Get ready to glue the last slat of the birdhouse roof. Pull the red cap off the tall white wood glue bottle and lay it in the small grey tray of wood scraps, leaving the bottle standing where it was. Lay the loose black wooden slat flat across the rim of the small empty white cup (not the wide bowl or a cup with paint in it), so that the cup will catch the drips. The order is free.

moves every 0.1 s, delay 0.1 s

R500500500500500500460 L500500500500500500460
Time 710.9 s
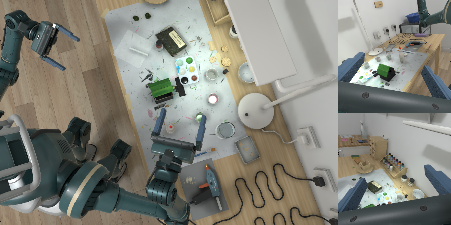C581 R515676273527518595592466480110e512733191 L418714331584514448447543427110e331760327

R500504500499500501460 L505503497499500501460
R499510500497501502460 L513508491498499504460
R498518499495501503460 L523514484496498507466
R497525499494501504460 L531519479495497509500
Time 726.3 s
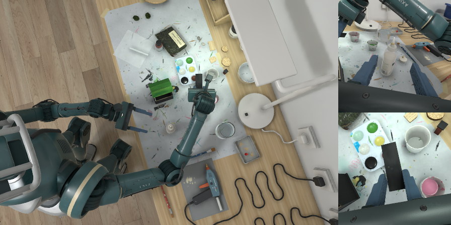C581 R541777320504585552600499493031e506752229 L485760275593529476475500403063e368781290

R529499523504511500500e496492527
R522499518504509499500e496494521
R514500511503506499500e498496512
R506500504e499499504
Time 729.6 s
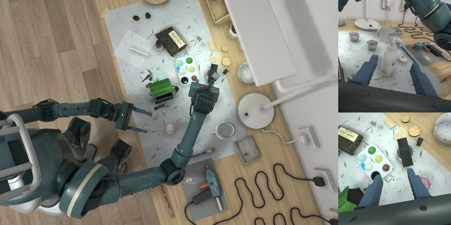C581 R541759317513582556597500477048e508750226 L485760275593529476475500403063e368780290

hold
hold
hold
hold
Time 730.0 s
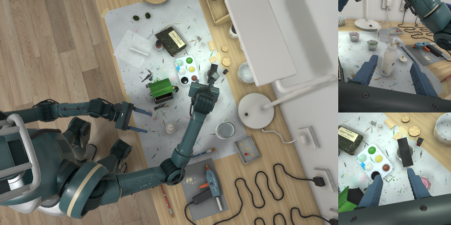C581 R541759317513582556597500477048e508750226 L485760275593529476475500403063e368780290

hold
hold
hold
hold
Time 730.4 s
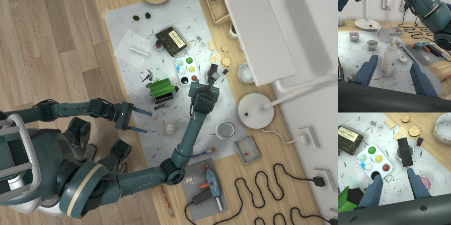C581 R541759317513582556597500477048e508750226 L485760275593529476475500403063e368780290

done
